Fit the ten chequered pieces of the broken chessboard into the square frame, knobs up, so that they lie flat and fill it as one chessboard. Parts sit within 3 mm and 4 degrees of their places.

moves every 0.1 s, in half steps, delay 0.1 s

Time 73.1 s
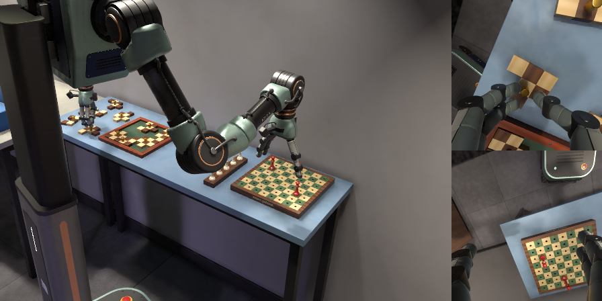C528 R546662537500600500435500576126t500425646i512574647m488574647e493625482 L366710685500600500517500599015t500517646i512484647m488484647e326606632

L500518500
L500508497
hold
hold
Lt500496500i500505500m500505500
Lt500495500
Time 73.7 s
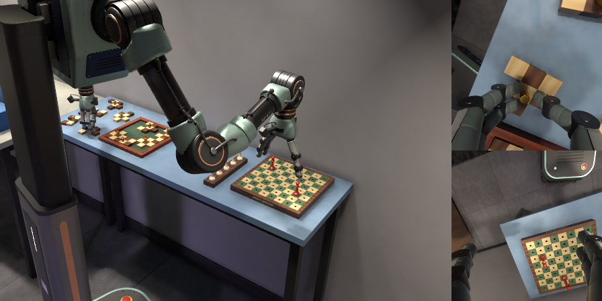C528 R546662537500600500435500576126t500425646i512574647m488574647e493625482 L366714685500600500517500599015t500517646i512484647m488484647e329610630

Lt500495500i500506500m500505500
Lt500495500i500506500m500506500
Lt500495500i500506500m500506500
Lt500500499i500501500m500503500
Lt500497498i500503498m500502498
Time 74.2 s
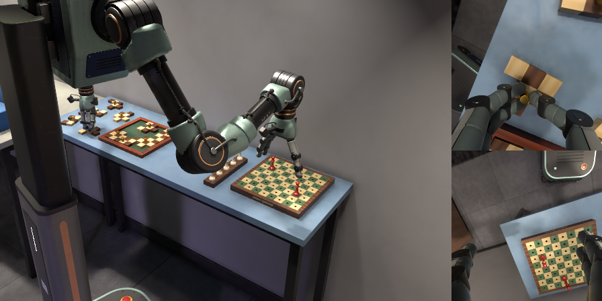C528 R546662537500600500435500576126t500425646i512574647m488574647e493625482 L366713685500600500517499599003t500511646i512491647m488491647e329610630

Lt500496498
Lt500495499m500502499
L498488499m500503499
L498476499
L497458500m500504499
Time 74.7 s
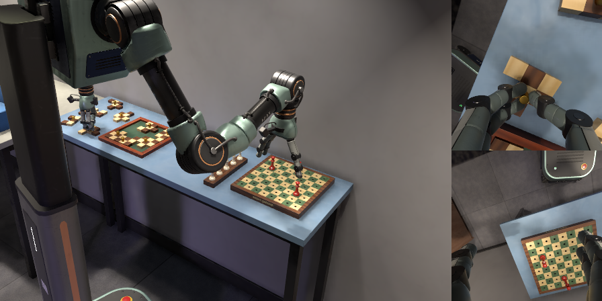C528 R546662537500600500435500576126t500425646i512574647m488574647e493625482 L366713685500600500517500599002t500510646i512492646m488491647e329610630

L500448500
L498452499
L500466497
L500482497
hold
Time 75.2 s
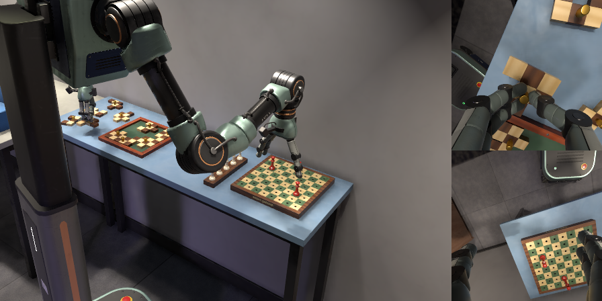C528 R546662537500600500435500576126t500425646i512574647m488574647e493625482 L366703685500600501517499599002t500510646i512492646m488491647e323599635

hold
hold
L503490500
L512482502
L535476508
L560478516
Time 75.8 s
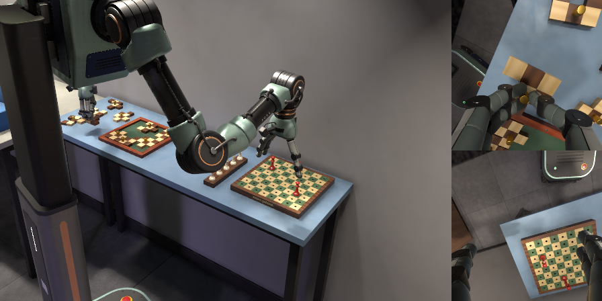C528 R546662537500600500435500576126t500425646i512574647m488574647e493625482 L367701685500600500517499599002t500510646i512492646m488491647e322598636

L587484523502502501500
L605492530
L620496534503502500500
L624498535503502500500
L621504533503502500500
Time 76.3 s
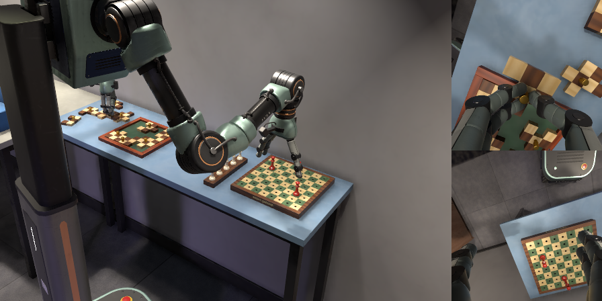C528 R546662537500600500435500576126t500425646i512574647m488574647e493625482 L390698692500600501518499598002t500510646i512492646m488491647e339615635

L615512530503502500500
L583530522
L554542513
L522540505
L504528501503500500500
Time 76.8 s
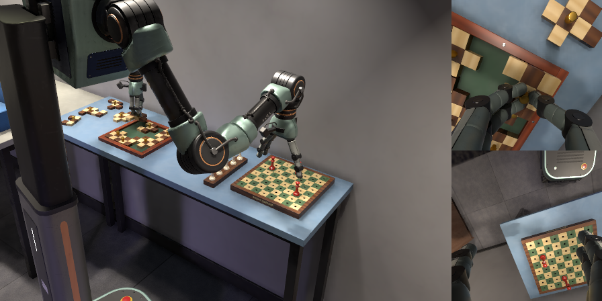C528 R546662537500600500435500576126t500425646i512574647m488574647e493625482 L415704699500600502519498598002t500510646i512492646m488491647e369625636

L496514499
hold
hold
L498498499
hold
L498500499
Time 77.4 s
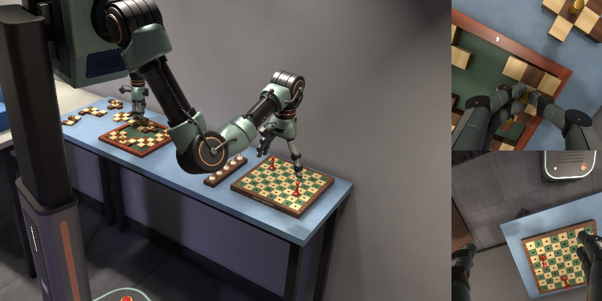C528 R546662537500600500435500576126t500425646i512574647m488574647e493625482 L416708700500600503519497598002t500510646i512492646m488491647e372626636

hold
L498502499
hold
L498502499
hold
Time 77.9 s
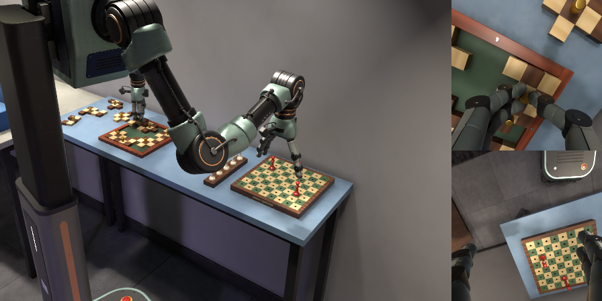C528 R546662537500600500435500576126t500425646i512574647m488574647e493625482 L416709700500600503519497598002t500510646i512492646m488491647e372626636

L500502497500502500500
L500504497
L500506497
L497508497
L497508497t500495498i500501500m500505498
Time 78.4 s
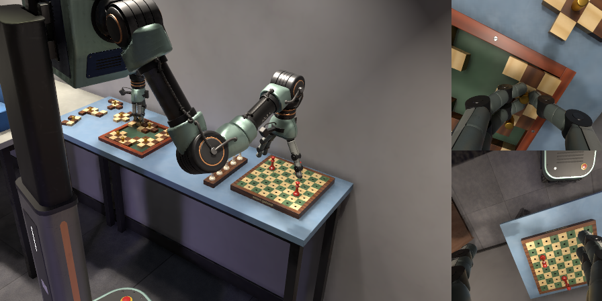C528 R546662537500600500435500576126t500425646i512574647m488574647e493625482 L416710700500600503520497598002t500510646i512492646m488491647e373626636

L497508500
L499504502
L498502499t500497499i500504499m500503499
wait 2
Li500502499m500502499
Lt500501499i500498499m500499499
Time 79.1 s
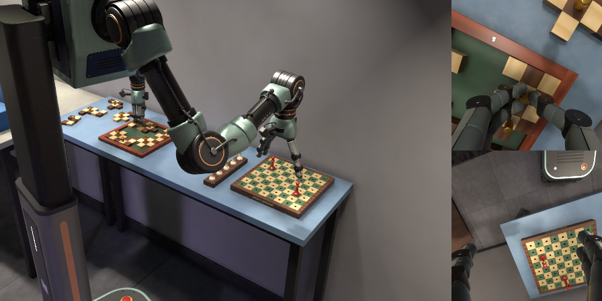C528 R546662537500600500435500576126t500425646i512574647m488574647e493625482 L415712700500600503520497598001t500510646i512492647m488491647e374626636

Lt500505500i500494500m500495500
Lt500506500i500492500m500494500
Lt500505500i500493500m500494500
Li500496500
Li500499500m500499500
hold
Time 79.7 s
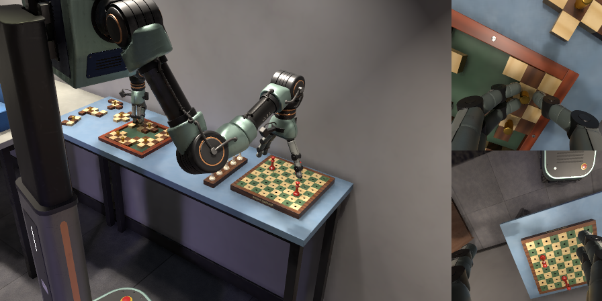C528 R546662537500600500435500576126t500425646i512574647m488574647e493625482 L415712700500600503520497598015t500517646i512484646m488484647e374626636

L498492499
L498482499
L494464501
L486444501500498500500
L459440502500482500500
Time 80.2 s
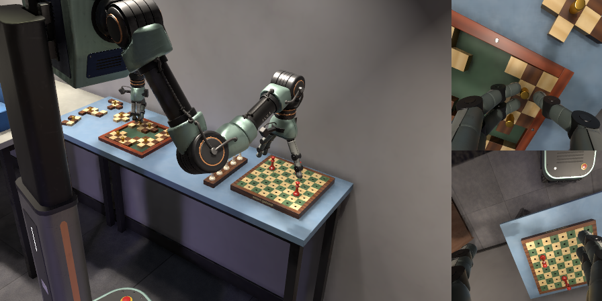C528 R546662537500600500435500576126t500425646i512574647m488574647e493625482 L415707700500600503520497598015t500517646i512484646m488485647e372626636

L420454506498456499500
L386472509498432499500
L370488512498418499500
L368496512498412499500
L366498514498410499500
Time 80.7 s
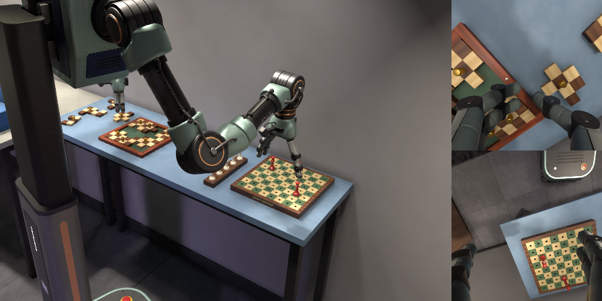C528 R546662537500600500435500576126t500425646i512574647m488574647e493625482 L391699702499600502470498595015t500517646i512484646m488485647e350619638

L369498514498412499500
L369498511498412499500
L370498509500412497500
L372500511500414497500
L386510509498426499500
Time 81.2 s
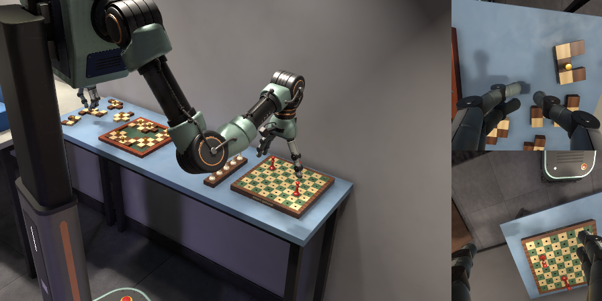C528 R546662537500600500435500576126t500425646i512574647m488574647e493625482 L357699705500600500411499545015t500517646i512484646m488485647e331602642

L411522507500450500500
L441528503500472500500
L470526501500488500500
L490518500
L498508499502500501500
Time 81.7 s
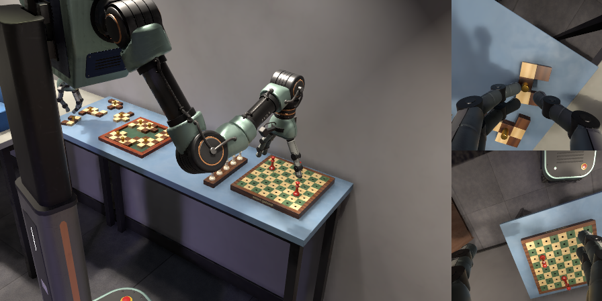C528 R546662537500600500435500576126t500425646i512574647m488574647e493625482 L340705707501600500401501513015t500517646i512484646m488485647e331602642

hold
L500498497
hold
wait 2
L501496498
hold
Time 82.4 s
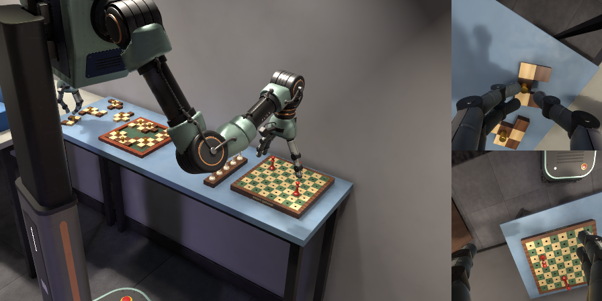C528 R546662537500600500435500576126t500425646i512574647m488574647e493625482 L340706707500600500401500514015t500517646i512484646m488485647e332603642

hold
hold
L500504497
L500512497
L501524498
L498530499
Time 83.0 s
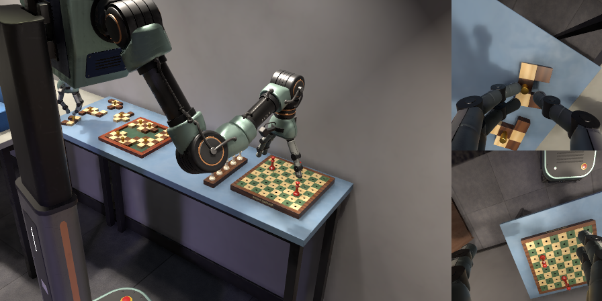C528 R546662537500600500435500576126t500425646i512574647m488574647e493625482 L340707707500600500401500514015t500517646i512484646m488485647e333604642

L500528497
L498520499
L498508499
hold
L500498497
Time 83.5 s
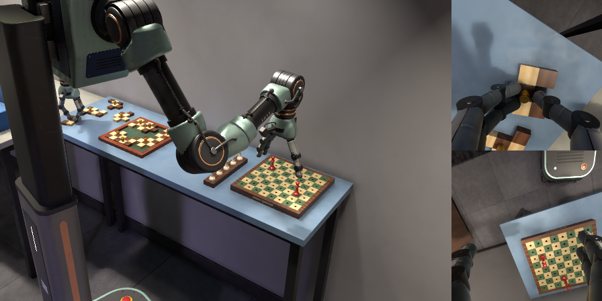C528 R546662537500600500435500576126t500425646i512574647m488574647e493625482 L340713707500600500401500513015t500517646i512484646m488485647e339609642

Lt500496500i500504500m500504500
Lt500495500m500505500
Lt500495500i500505500m500505500
Lt500495500i500505500m500505500
Lt500495500i500505500m500505500
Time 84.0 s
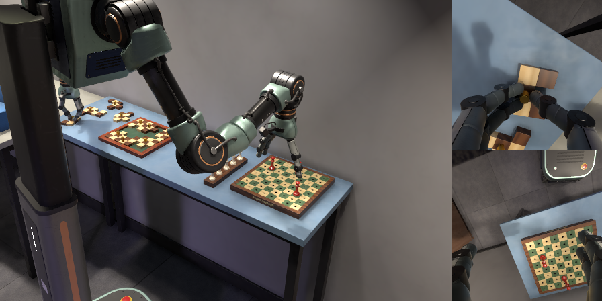C528 R546662537500600500435500576126t500425646i512574647m488574647e493625482 L340713707500600500401500514006t500512646i512489646m488489647e339609642

Lt500499500i500505500m500501500
Lt500497499i500501499m500502499
Lt500496498i500502499m500503499
L498496499t500495498i500502499m500504499
L498488499i500503499
L498476499
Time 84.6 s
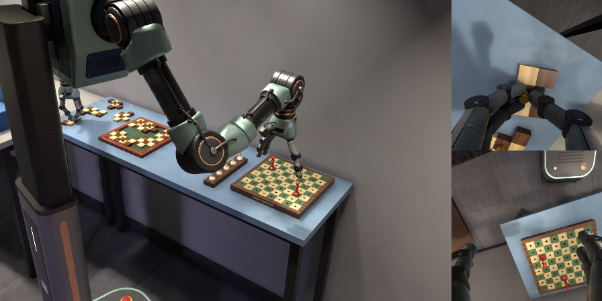C528 R546662537500600500435500576126t500425646i512574647m488574647e493625482 L340713707500600500401500514002t500510646i512491647m488491647e339609642

L498458496
L500446497
L500450497
L500466497
L500482497
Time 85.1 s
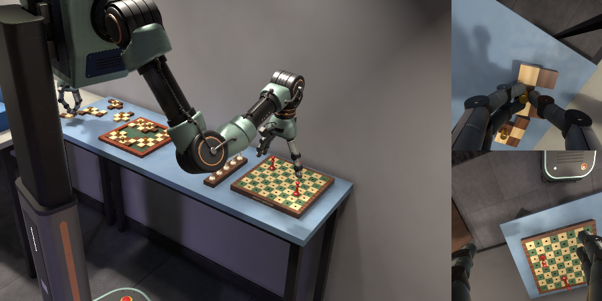C528 R546662537500600500435500576126t500425646i512574647m488574647e493625482 L340704707500600500401500514002t500510646i512491647m488492647e330601642

hold
hold
hold
hold
hold
L504488495
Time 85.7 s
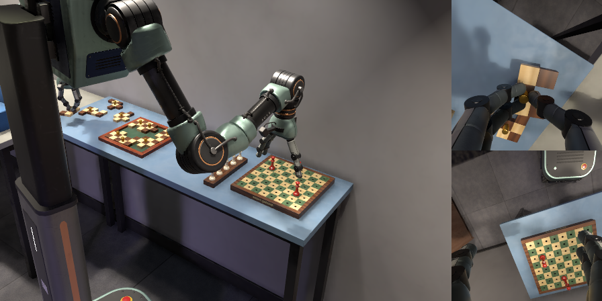C528 R546662537500600500435500576126t500425646i512574647m488574647e493625482 L340702707500600500401500514002t500510646i512491647m488492647e329599642

L512480489500502500500
L530476476500510500500
L553480458500524500500
L579486439500548497500
L597492427500570497500
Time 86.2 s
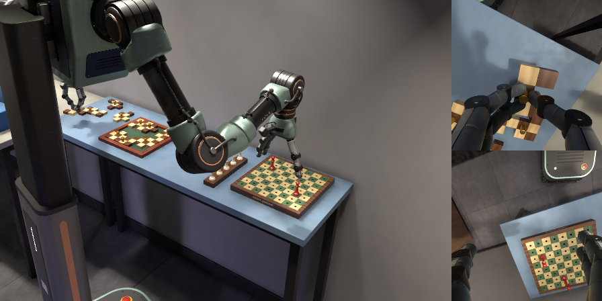C528 R546662537500600500435500576126t500425646i512574647m488574647e493625482 L348698702500600500403500525002t500510646i512491647m488492647e324593642

L610496417498584499500
L611496416498590499500
L611496416498590499500
L613498414498592499500
L614498415498590499500
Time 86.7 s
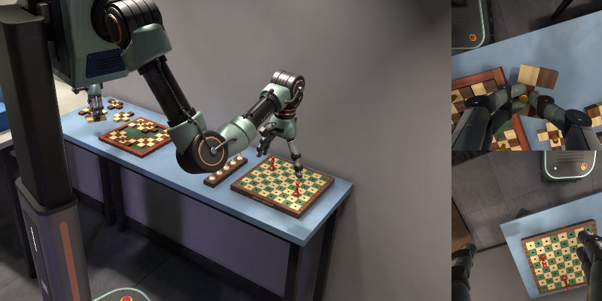C528 R546662537500600500435500576126t500425646i512574647m488574647e493625482 L376698681501600499447501585002t500510646i512491647m488492647e323599636

L614498415498590499500
L613498417498588499500
L614498415498588499500
L612502418498578499500
L600510427500560500500
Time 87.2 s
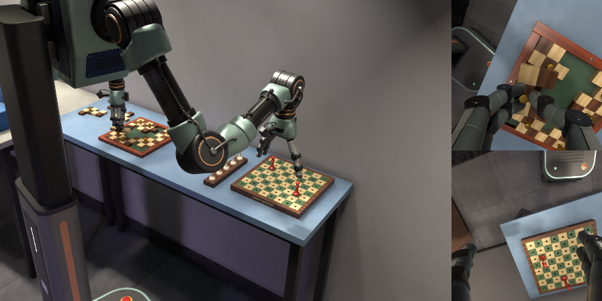C528 R546662537500600500435500576126t500425646i512574647m488574647e493625482 L406698660500600497523502597002t500510646i512491647m488492647e339624618

L578528440500534500500
L550544458500514500500
L522544479
L505532494
L497516500
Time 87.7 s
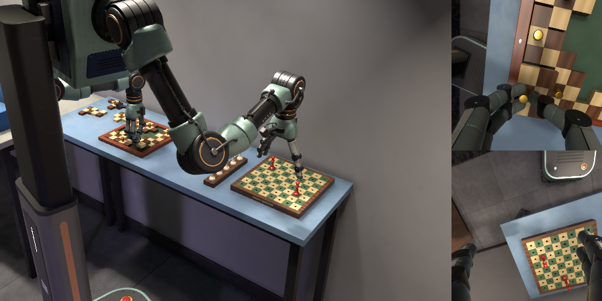C528 R546662537500600500435500576126t500425646i512574647m488574647e493625482 L421706649499600497544503590002t500510646i512491647m488492647e360635601

hold
hold
hold
hold
L497500500
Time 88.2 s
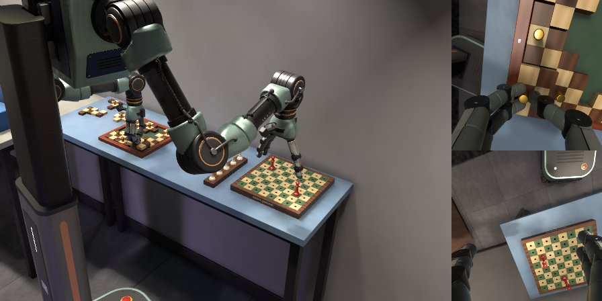C528 R546662537500600500435500576126t500425646i512574647m488574647e493625482 L421708649499600497543503590002t500510646i512491647m488492647e361636600

L496500502
hold
hold
hold
L498500499500498500500
L500504500
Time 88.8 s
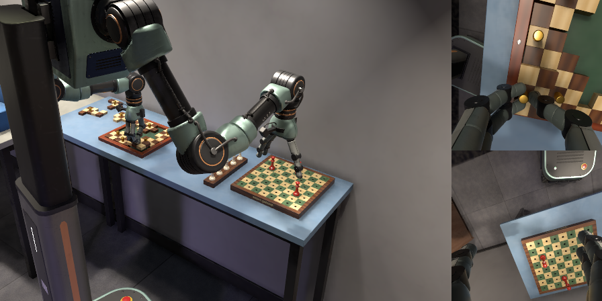C528 R546662537500600500435500576126t500425646i512574647m488574647e493625482 L420708649499600497543503590002t500510646i512491647m488492647e360636601

L500506500500498500500
hold
L498502499
L498502499
L498504499
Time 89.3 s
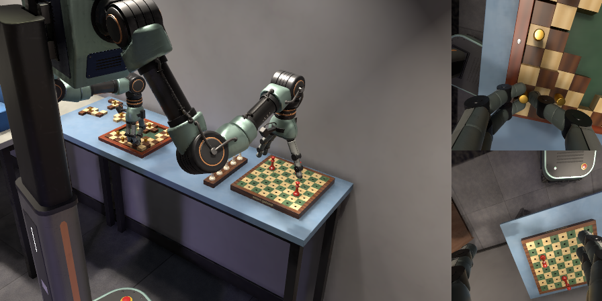C528 R546662537500600500435500576126t500425646i512574647m488574647e493625482 L421709649499600497542503591002t500510646i512491647m488492647e361636601

L498504499
L498506499
L497506500
L498508499
L498510499
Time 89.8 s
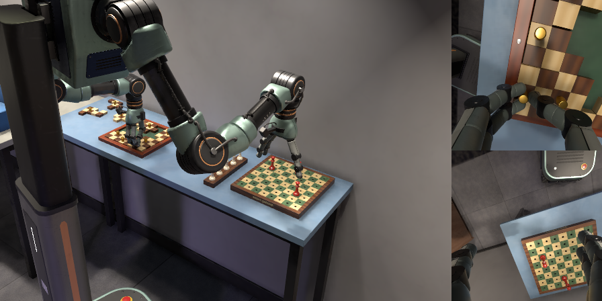C528 R546662537500600500435500576126t500425646i512574647m488574647e493625482 L420711649499600497542503591001t500510646i512491647m488492647e361636600

L498508499
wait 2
Lt500497499i500502499m500502499
Lt500501499i500499499m500498499
Lt500505500i500495500m500494500
Lt500507500i500494500m500493500
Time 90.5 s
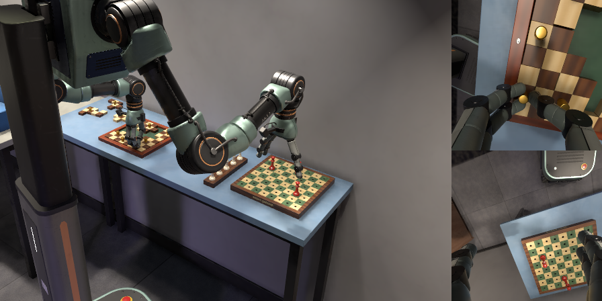C528 R546662537500600500435500576126t500425646i512574647m488574647e493625482 L420712649499600497542503591003t500511645i512490646m488491646e362636600

L498500499t500506500i500494500m500493500
Lt500505500i500497500m500497500
hold
hold
L498496499
L498490499t500501501
